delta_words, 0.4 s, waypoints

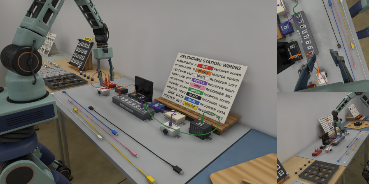R -179 362 1109, 12 98 -15, -81 1 -59, 60. Base. Camera 533, 1 37 93, 100 -3 0

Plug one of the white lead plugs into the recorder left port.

R left 2 down 21 near 157 tipnear 21 cw 2 tipright 14 B500500500
